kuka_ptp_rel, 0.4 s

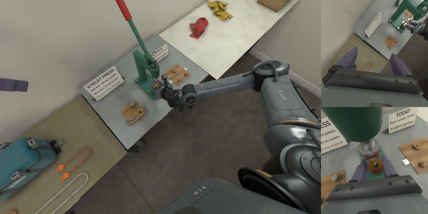R joints 65 52 -104 112 2 -58 -84, 567 -197 102, 82 2 -57, 3 -100 1, 45. L joints 136 45 -117 91 -70 33 -85, 571 249 470, 29 -31 -91, -72 -69 1, 94. Torso joints 462. Base. Camera 209 -27 749, 32 -18 -93, -48 -88 0

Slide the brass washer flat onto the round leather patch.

R: PTP_REL {A1 -3.77, A2 2.61, A3 5.22, A4 10.49, A5 -5.83, A6 -11.30, A7 4.72}
L: PTP_REL {A1 0.01, A2 -0.04, A3 -0.03, A4 -0.10, A5 -0.01, A6 0.03, A7 -0.07}
